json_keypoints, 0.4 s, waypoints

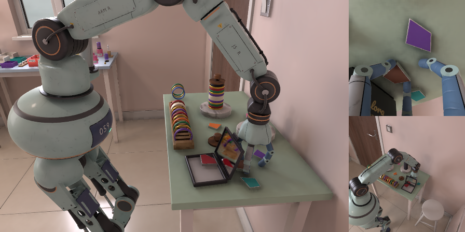R 568 -30 16, -2 -1 -100, 70 -72 -1, 54, tips 0 -34 147, 31 18 147, -31 19 147. Base. Camera 480 -665 494, -20 86 -46, 98 22 -2
{"arm": {"points": [570.8, -28.7, 135.6, 542.1, -3.5, 16.0, 593.7, -56.6, 15.3], "thumb": [0.0, -33.8, 147.2], "index": [30.5, 17.5, 146.5], "middle": [-30.9, 18.7, 147.3]}, "base": [0.0, 0.0, 0.000]}

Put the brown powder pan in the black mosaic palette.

{"arm": {"points": [570.5, -28.6, 134.0, 548.5, -11.1, 14.3, 585.6, -49.2, 13.7], "thumb": [0.0, -26.9, 145.1], "index": [24.0, 14.0, 145.0], "middle": [-24.1, 12.7, 145.1]}, "base": [-0.3, 0.1, 0.000]}
